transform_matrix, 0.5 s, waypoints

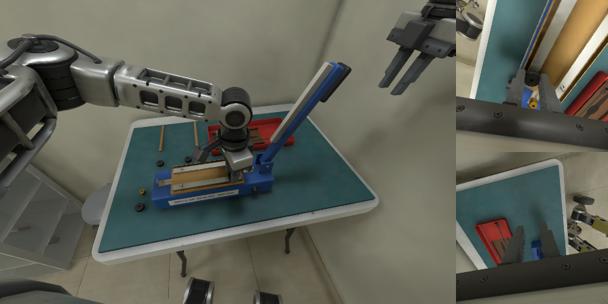R 532 -284 323, 0 0 -100, -94 -34 0, 24. L 394 45 110, 0 0 -100, 86 51 0, 22. Base. Head 9 47. Camera 119 13 496, 67 11 -73, 16 -99 0
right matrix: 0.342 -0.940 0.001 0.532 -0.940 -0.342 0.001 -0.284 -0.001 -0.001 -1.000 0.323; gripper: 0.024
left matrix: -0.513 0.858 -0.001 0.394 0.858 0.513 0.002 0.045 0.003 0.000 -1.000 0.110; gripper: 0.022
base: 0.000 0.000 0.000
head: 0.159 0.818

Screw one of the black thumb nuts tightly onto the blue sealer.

right matrix: 0.342 -0.940 0.001 0.532 -0.940 -0.342 0.001 -0.284 -0.001 -0.001 -1.000 0.324
left gripper: 0.033
head: 0.157 0.816
